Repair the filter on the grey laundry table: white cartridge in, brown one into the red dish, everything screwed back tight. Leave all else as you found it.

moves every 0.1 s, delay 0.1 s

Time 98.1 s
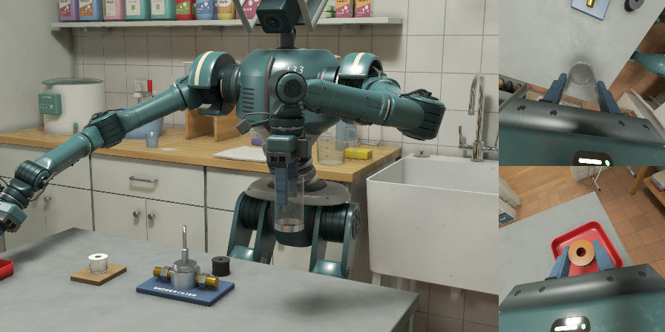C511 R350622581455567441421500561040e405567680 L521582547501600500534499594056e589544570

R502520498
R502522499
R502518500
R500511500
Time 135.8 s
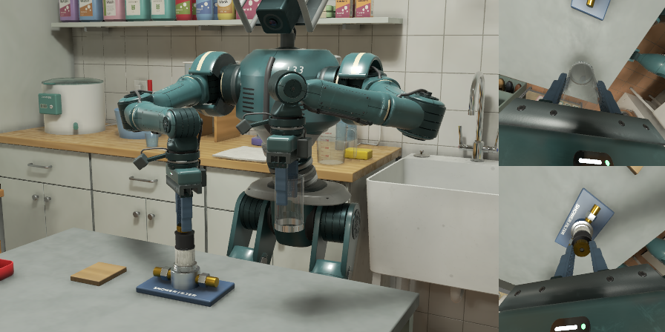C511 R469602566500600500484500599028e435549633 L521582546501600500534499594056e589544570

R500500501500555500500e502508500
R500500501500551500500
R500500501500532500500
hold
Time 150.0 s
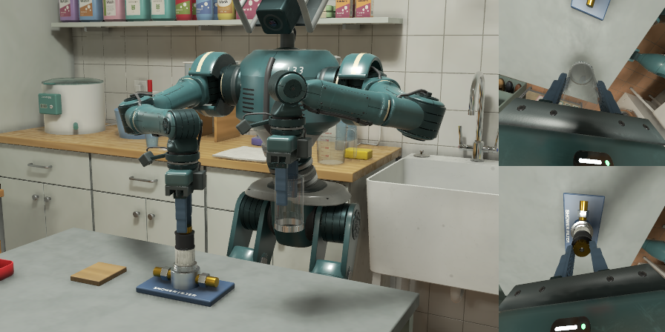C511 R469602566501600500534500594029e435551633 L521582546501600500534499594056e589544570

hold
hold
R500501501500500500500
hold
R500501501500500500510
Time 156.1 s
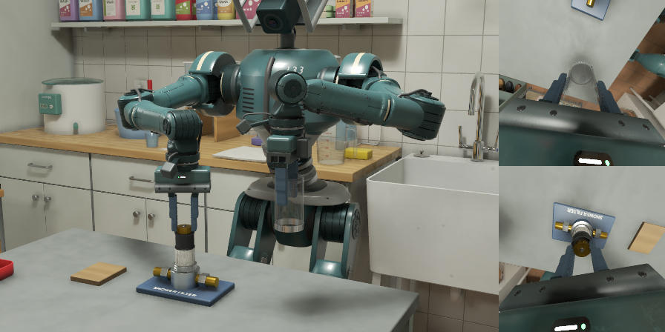C511 R469603566500600500402500519029e434548633 L521582546501600500534499594056e589544570

R500500501500555500500
R500500501500555500500
R500500501500554500500
R500500501500553499500
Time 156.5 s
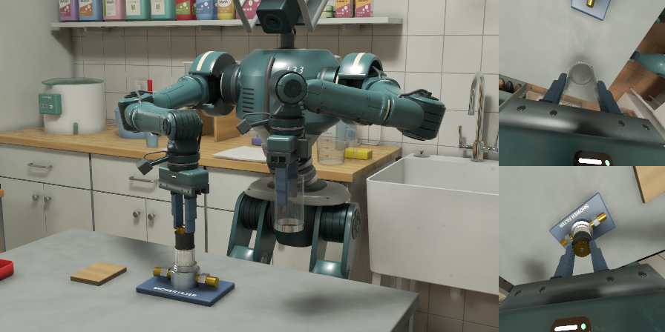C511 R469603566500600500447500585029e435549633 L521582546501600500534499594056e589544570

R500500501500546499500
R500500501500538500500
R500500501500535500500
R500500501501532500500
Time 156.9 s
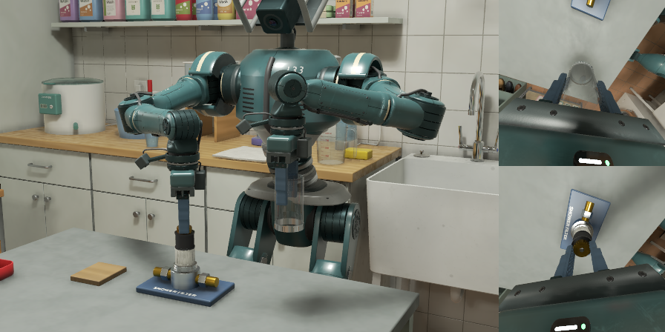C511 R469603566501600500504500600029e435550633 L521582546501600500534499594056e589544570

R499500501501521500500
hold
hold
R500500501500501500521
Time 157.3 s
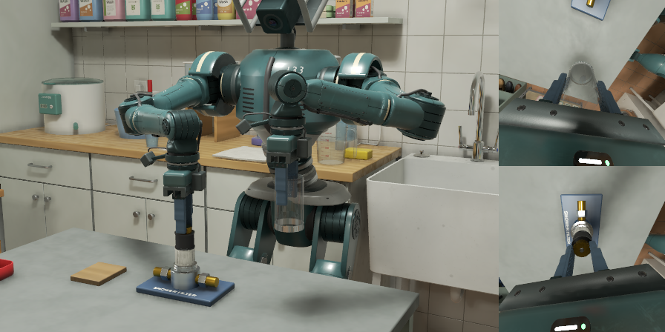C511 R469603566501600500522499598029e435550633 L521582546501600500534499594056e589544570

hold
hold
hold
hold
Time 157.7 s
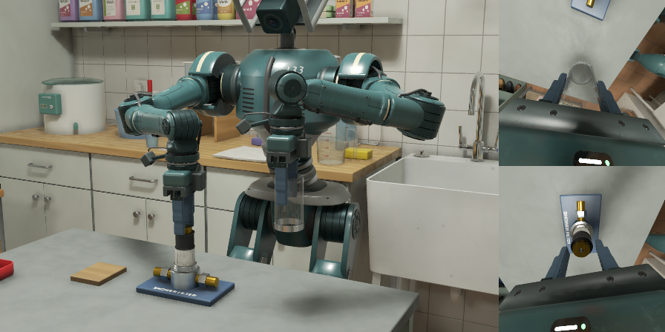C511 R469603566501600500523499597050e435551633 L521582547501600500534499594056e589544570

hold
R500499500
R500494500
R500487500500499500500
R499478500498495501500
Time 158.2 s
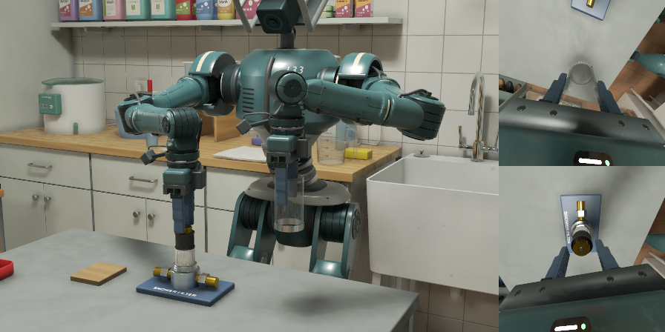C511 R469601566501600500523499597050e435550633 L521582546501600500534499594056e589544570

R497472500495491502500
R490472504493487502500
R484477508492485503500
R483486507493484505500
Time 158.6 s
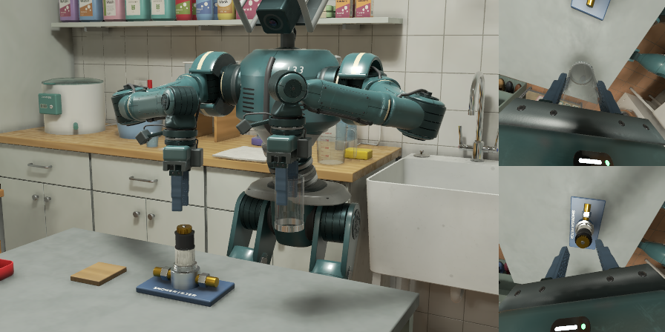C511 R466590567499600492507508599050e430545635 L521582546501600500534499594056e589544570

R487494505494484507500
R490498503494485509500
R489498503494486509500 L499500500
R484498506495486509500 L494499502
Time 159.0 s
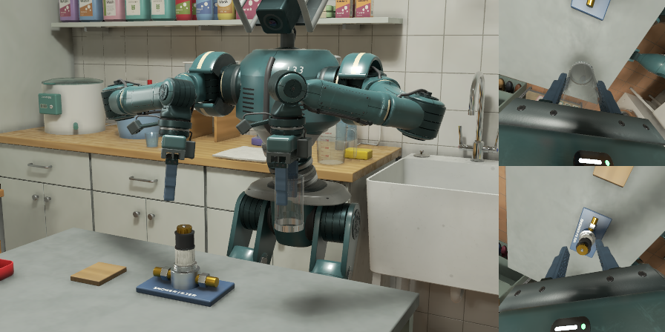C511 R460587569491598481483517597050e423543640 L521582546501600500534499594056e589544570

R479498509495485509500 L487499505
R477498511494485510500 L475499510
R477498511494485510500 L463499514500501500500
R477497510494486509500 L455499516
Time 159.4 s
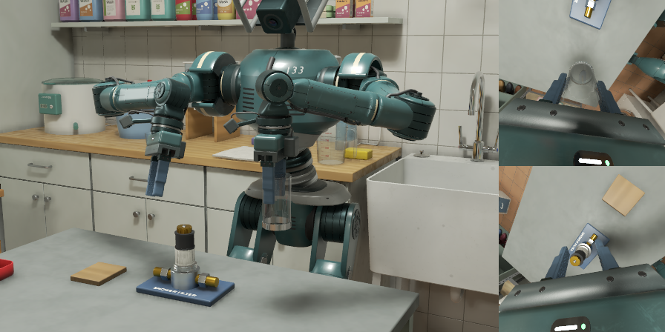C511 R450586573482593468456522587050e413542650 L510582550501600501534499594056e579544569

R477497510494486509500 L452499517499502500500
R477497511495485509500 L451499518
R478497511495485510500 L451499519500501501500
R478497510494486510500 L451499519500501501500
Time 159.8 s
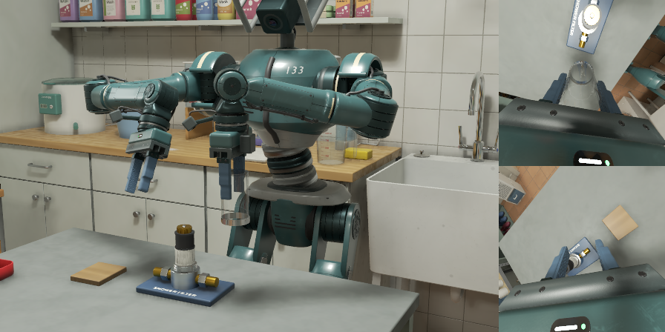C511 R440585578478587455435521573050e406541662 L489582558501600500536499593056e560543571

R478497510494486509500 L452500517500502501500
R478497511495485509500 L458500515
R478497511495485509500 L467502512499501500500
R479497511494485509500 L480506507
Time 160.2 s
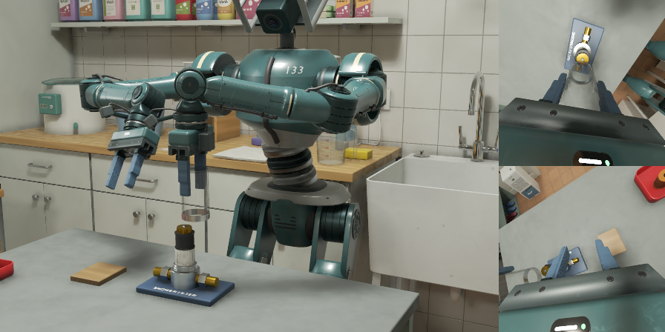C511 R432583582478580444420518557050e401541672 L472582563501600500538499593056e545541575

R479497511494486509500 L491509504
R479497511494486510500 L497507501
R479497510494485510500
R480497510495486509500
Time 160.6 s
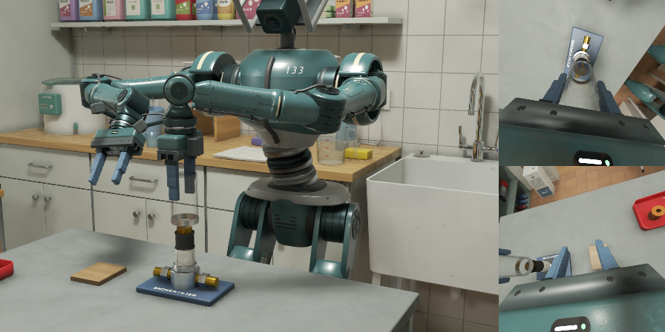C511 R421582587482570431406508533050e397541692 L468585565501600500538500592056e540541578

R483497509496488507500
R489498507496492505500
R493499504497495503500
R496499502
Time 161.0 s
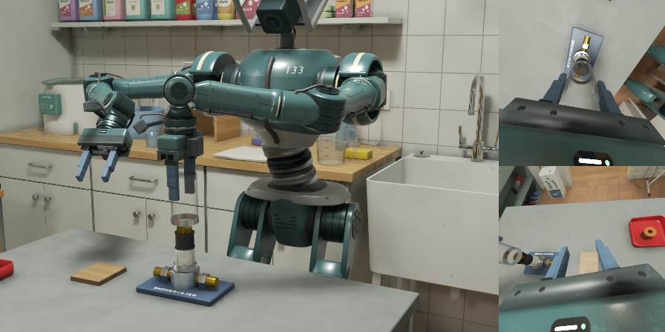C511 R416581590486564425402502520050e396541701 L468585565501600500538500592056e540541578

hold
hold
hold
L500506500
L500514500
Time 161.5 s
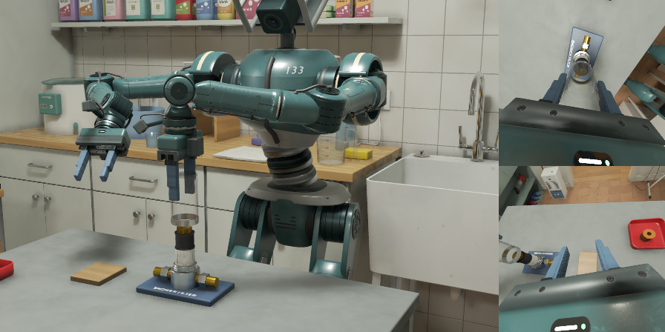C511 R415581590486564424402502520050e396541702 L468585565501600500538500592056e540542578

L501524500
L501531500
L500534500
L500533500
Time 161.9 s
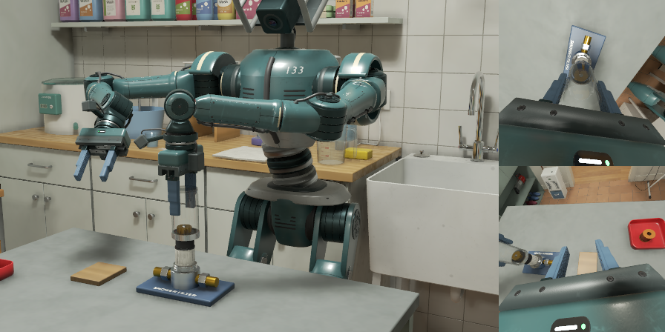C511 R415581590486564425402502520050e396541702 L468594565501600500538500592056e541546578

L500525501
L500517501
L500510500
L500508500
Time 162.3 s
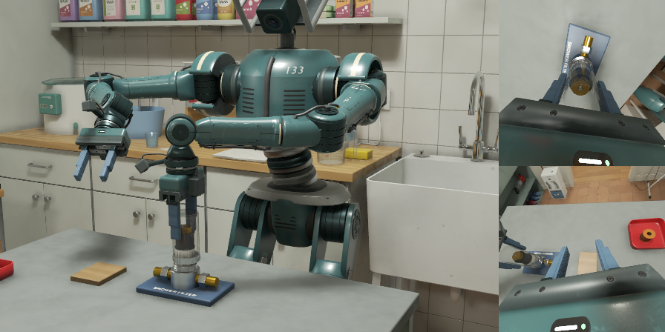C511 R415581590486564425402502520050e396541702 L468606565501600500538500592056e541552579

L500505500
R500501499
hold
L500505500500500500500
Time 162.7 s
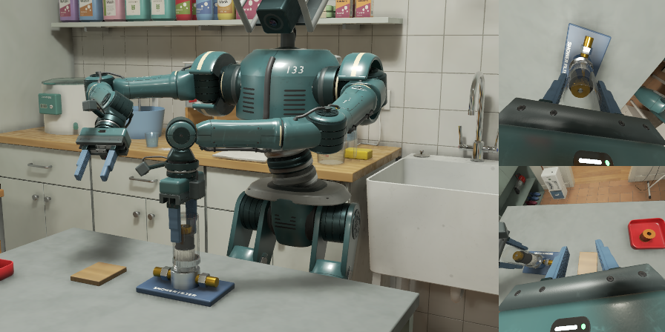C511 R415581590486564424402502520050e396541702 L468607565501600500538500592056e541552579

L500505500500504500500
L500505500500523500500
L500505500500543499500
L502505500500553499500
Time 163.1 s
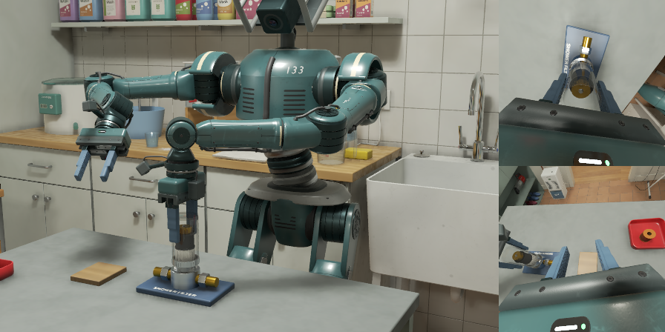C511 R415581590486564425402502520050e396541702 L468607565500600500559500581056e541552579

L502502500500555500500
L501502499500556499500
L500503499500556499500
L500503498500556499500
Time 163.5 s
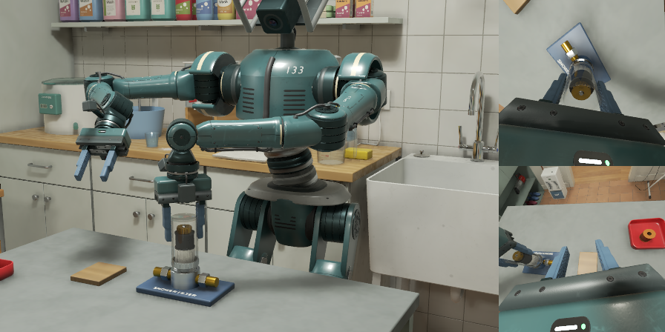C511 R416581590486564424402502520050e397541702 L469608565500600500599500512056e542551578

L499503498500556499500
L498503498500555499500
L497503498500555499500
L497503499500556499500
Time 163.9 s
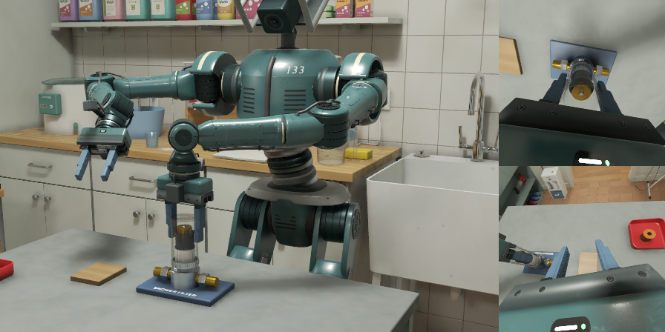C511 R416580590486564424402502520050e397541702 L470608565500600500576500435056e542549578

L496503499500556499500
L495503500500556499500
L495503501500556499500
L495503502500556499500
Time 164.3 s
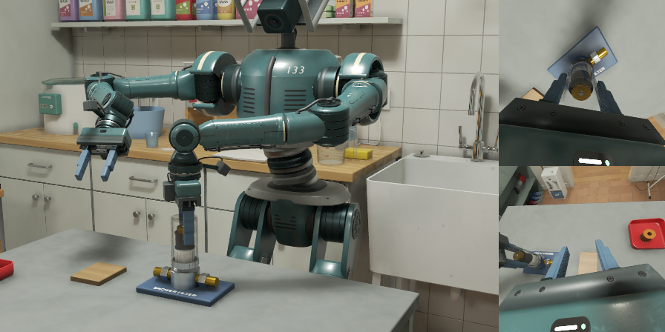C511 R416581590486564424402502520050e396541702 L470608564500600500514500401056e543548578

L494503503500557499500
L495503504500557499500
L495503505500556500500
L495503505500556499500
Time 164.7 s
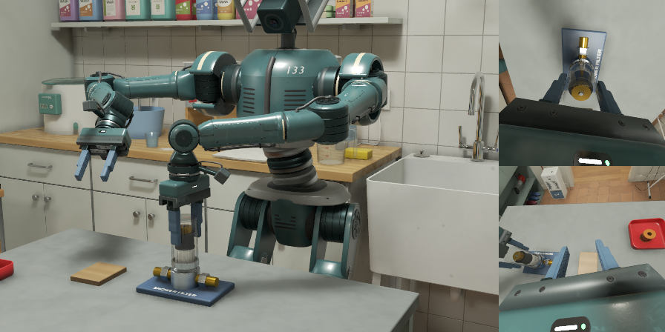C511 R416581590486564425402502520050e396541702 L470608563500600500429500430056e542547577

L496503506500557499500
L497503507500557499500
L497503507500556499500
L498503507500556499500
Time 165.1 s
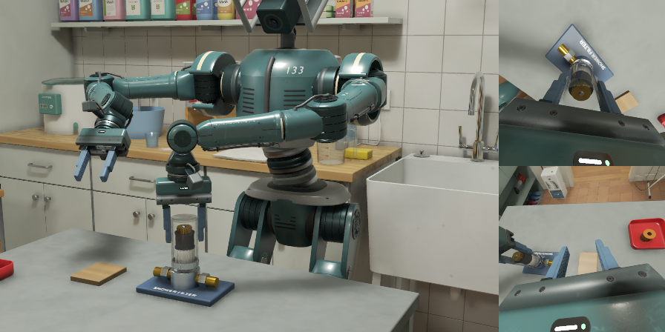C511 R415581589486564425402502520050e396541702 L469608563500600500400500505056e541546578

L499503507500553499500
L500503507500534499500
R500500501500500501500 L501503507500513499500
hold
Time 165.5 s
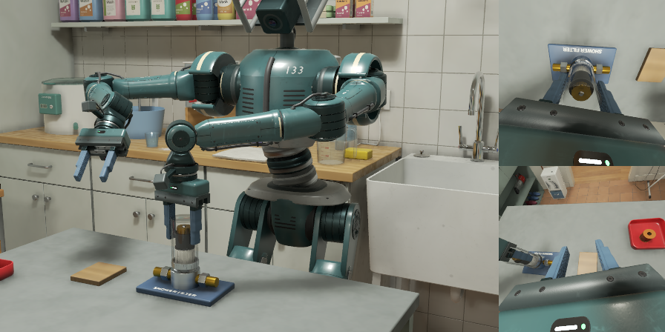C511 R415581590486564425402502520050e396541702 L468608563500600500420500560056e541545578

hold
L501503506500501499511
hold
hold
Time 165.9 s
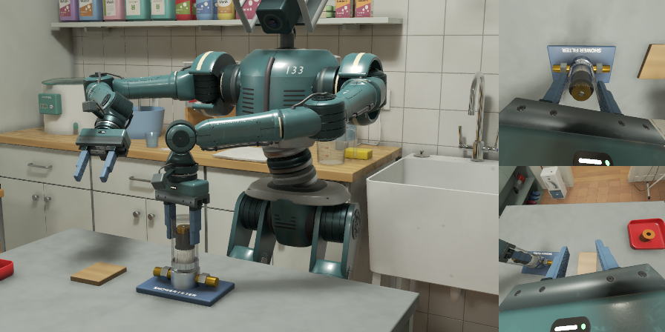C511 R415581590486564425402501520050e396541702 L468608563500600500421500561056e541545578

hold
L501500499500496500500
L501500500500478500500
L500499500500458500500
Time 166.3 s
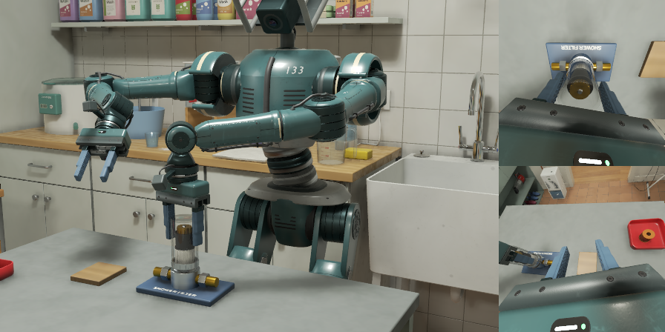C511 R415581590486564425402501520050e396541702 L469609565501600500417501556067e541546578

L499499500500449500500
R500500500 L500500500500448500500
L500500500499448500500
L500500500499448500500
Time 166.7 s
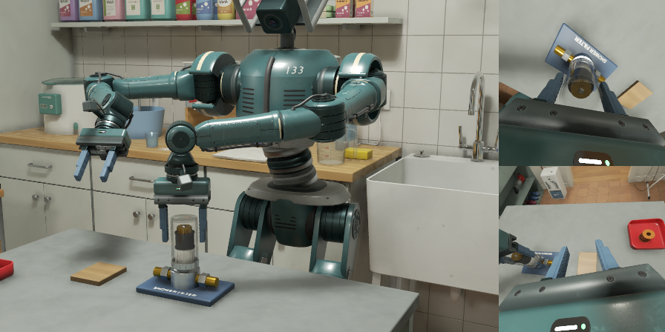C511 R415581590486564425402501520050e396541702 L468609565501600500400501495067e541546578

L499500500500448500500
L500500500500448500500e501507501
L500500500499448500500
L500500500499448500500
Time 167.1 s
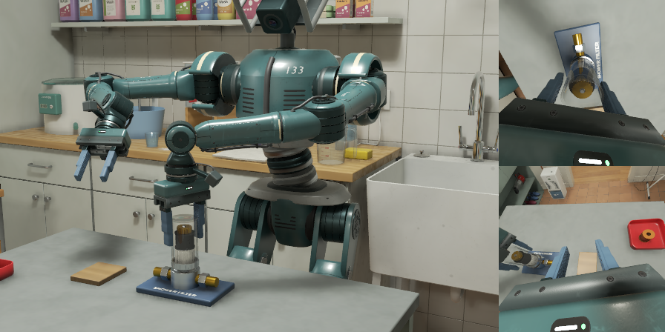C511 R415581590486564425402501520050e396541702 L468608565501600500433501426067e541548578

L500500500500448501500
L500500500500448501500
L500500500500448500500
L500500500500448500500
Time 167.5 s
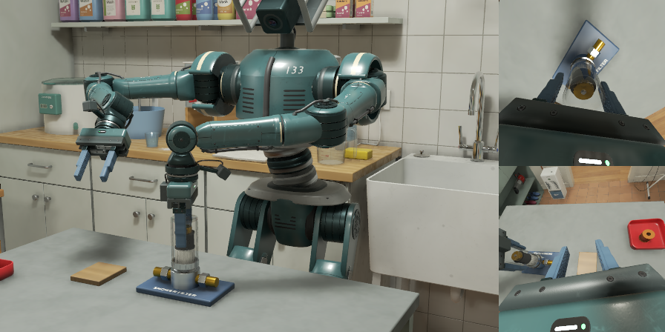C511 R415581590486564425402501520050e396541702 L469609565501600500505500400067e542549578

L500500500499447500500
L500500500499447499500
L500500501500448500500
L500500500500448500500
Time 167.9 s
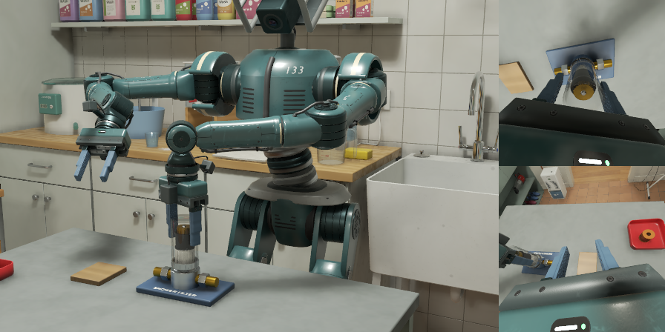C511 R415581590486564425402501520050e396541702 L468608565501600500580499441067e541550579

L500500499500448500500
L500500500500448500500
L500500500500448500500
L500499500499448500500
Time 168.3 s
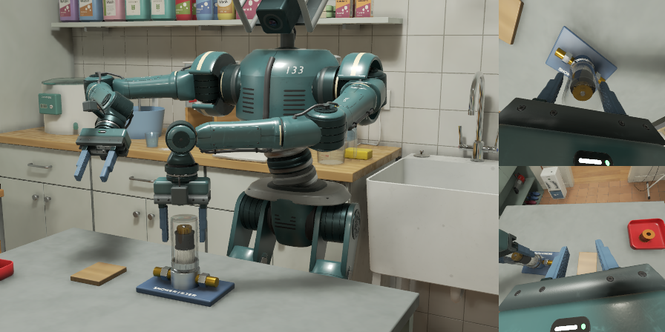C511 R415581590486564425402501520050e396541702 L468609565501600500599499515067e541551579

L500500500499448500500
L500500500500451500500
L500500500500469500500
hold
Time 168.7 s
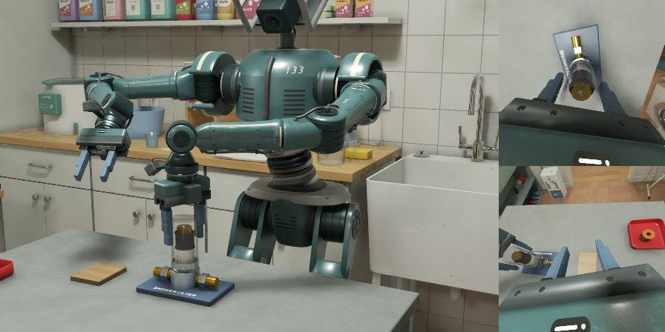C511 R415581590486564425402501520050e396541702 L469608565501600500569499573067e541552579

L500500500500499500500
L500500500500500500460
L500500500500500500460
L500500500500501500460
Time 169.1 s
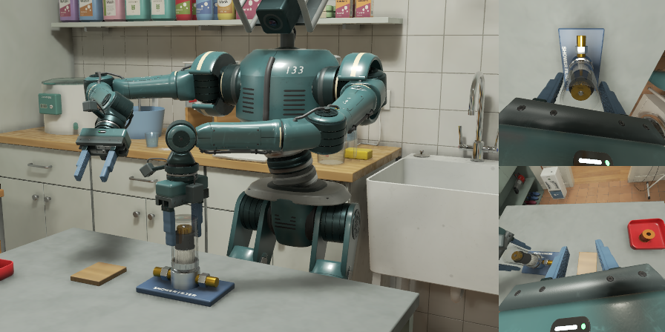C511 R415581590486564425402501520050e396541702 L468608565501600500561499579063e541553579

L500500501500501500460
L500500501500504500490
L500500501501522500490
L500500501501541500490
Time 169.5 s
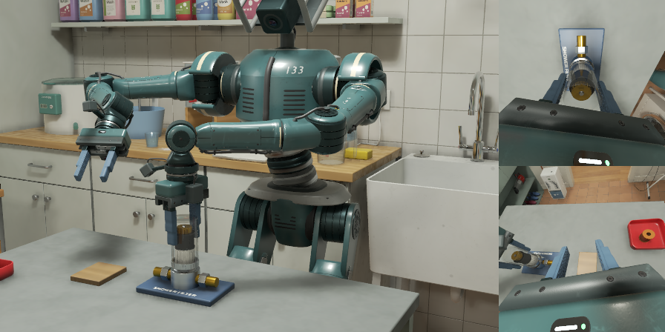C511 R415581590486564425402501520050e396541702 L468608565501600500563500578056e541552579

L500500501501550500500
L500500501501552500500
L500500500501552500500
L499500500501552499500
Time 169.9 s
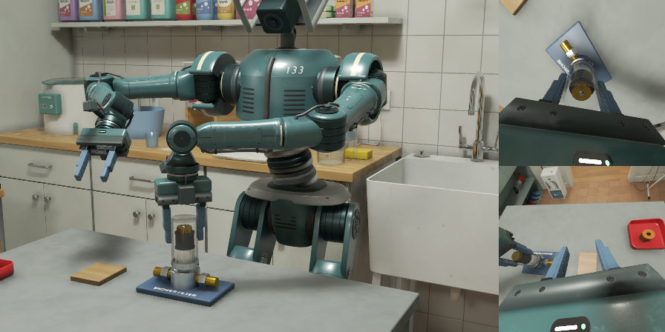C511 R415581590486564425402501520050e396541702 L469608565500600500599500510056e542551578

L499500500501552499500
L498501500501553499500
L498501500501553499500
L498501501500552499500
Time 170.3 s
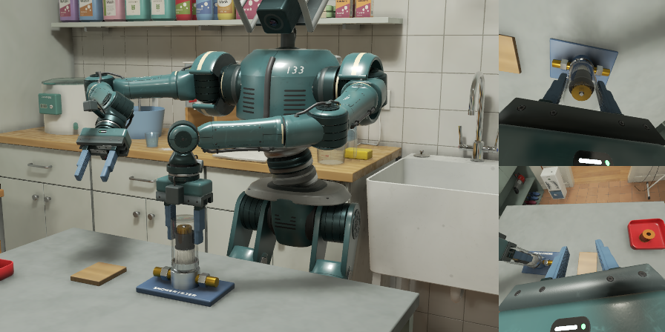C511 R416581590486564425402501520050e397541702 L469608565500600500583500445056e542550578

L497501501500552499500
L497501501500553499500
L497501501500553499500
L496501502500553499500
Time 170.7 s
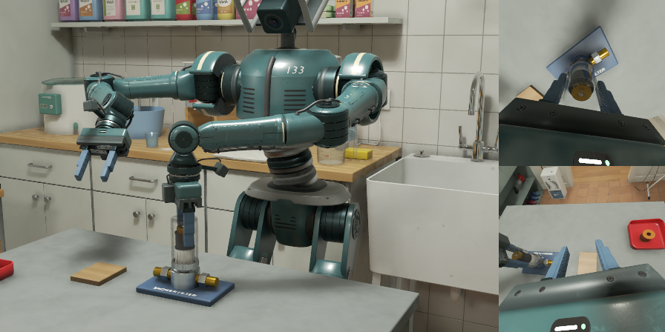C511 R416581590485564425402501520050e396541702 L469609564500600500510500401056e542548578

L496501503500553499500
L496501503500552499500
L497501503500552499500
L497501504500553499500
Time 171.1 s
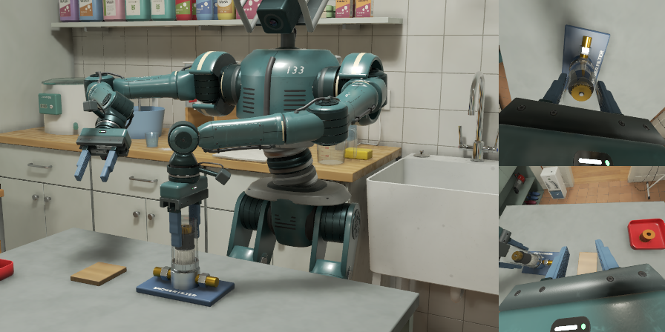C511 R416581590485564425402501520050e396541702 L469609564500600500438500422056e542547578

L497501504500553499500
L497501505500553499500
L498501505500553499500
L498501505500553499500
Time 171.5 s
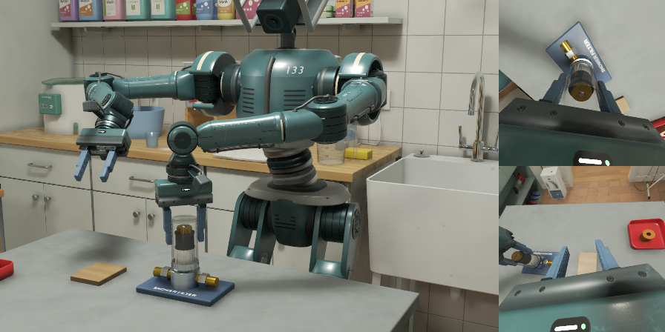C511 R415581590486564425402501520050e396541702 L469609563500600500402500479056e542547578

L499501505500553499500
L499501505500549499500
L500501505500531499500
hold
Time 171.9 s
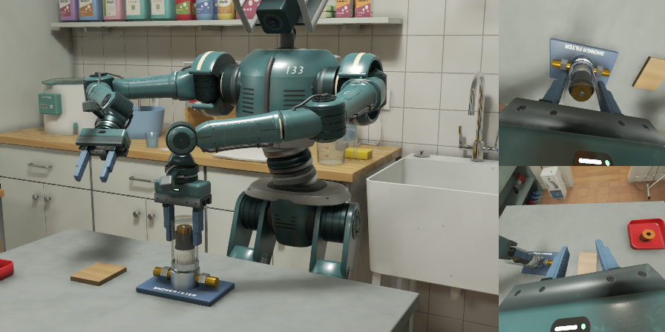C511 R415581590486564425402501520050e396541702 L468609564500600500418500558056e541546578

hold
hold
L500501505500500499511
hold
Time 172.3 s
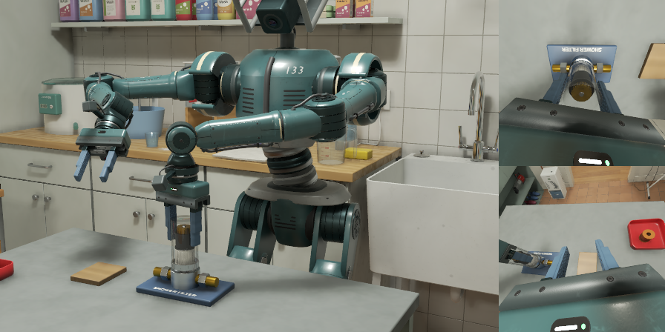C511 R415581590486564425402501520050e396541702 L468609564500600500421500561056e541546578

hold
hold
L501500499500488500500
L501500499499467500500
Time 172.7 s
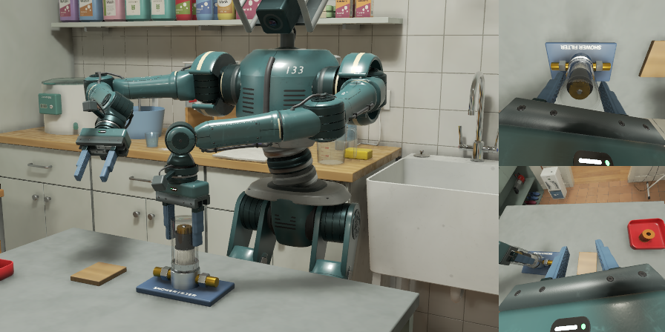C511 R415581590486564425402501520050e396541702 L468609565501600500420501560067e541546578

L500500499499453500500
L499500500500449500500
L500500500500448500500
L500500500500448500500
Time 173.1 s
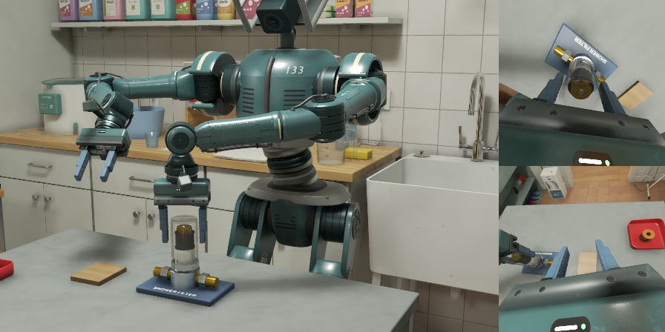C511 R415581590486564425402501520050e396541702 L468609565501600500400501495067e541546578

L500500500499448500500
L500500500499448500500
L500499500500448501500
L500499500500447501500e502507500
